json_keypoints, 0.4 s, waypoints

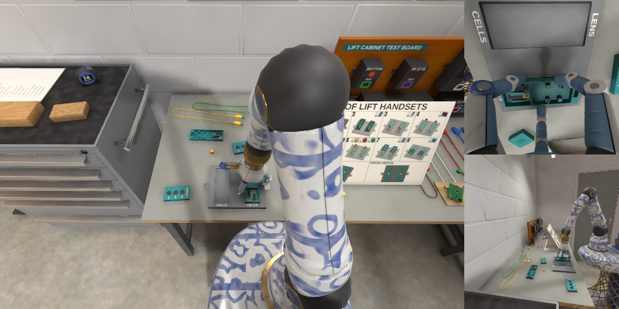R 381 95 33, 8 6 -99, 85 -53 4, 61, tips 0 -38 145, 29 14 143, -38 21 145. Base. Camera 12 151 727, 58 0 -82, 0 -100 0
{"arm": {"points": [371.8, 88.1, 152.1, 347.3, 116.5, 31.2, 415.6, 73.8, 34.2], "thumb": [0.0, -38.4, 144.9], "index": [29.5, 14.3, 142.7], "middle": [-38.1, 21.5, 145.0]}, "base": [0.0, 0.0, 0.000]}

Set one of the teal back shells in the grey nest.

{"arm": {"points": [372.1, 88.1, 155.4, 353.7, 112.7, 34.8, 409.4, 78.0, 37.2], "thumb": [0.0, -32.7, 144.0], "index": [23.9, 16.0, 141.7], "middle": [-25.8, 13.0, 142.1]}, "base": [-0.1, 0.0, 0.000]}
